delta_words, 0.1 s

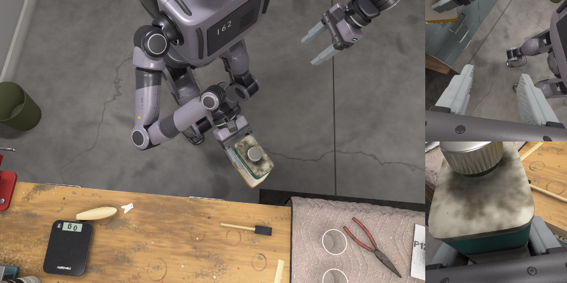R 103 958 251, 50 50 -71, -82 -1 -58, 63. L 264 769 498, -54 83 -17, -30 -1 95, 58. Camera 1096, 0 95 30, 100 0 0

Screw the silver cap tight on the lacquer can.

R right 34 away 45 ccw 2 close 18 L left 4 down 7 near 6 tipaway 4 ccw 4 tipright 7
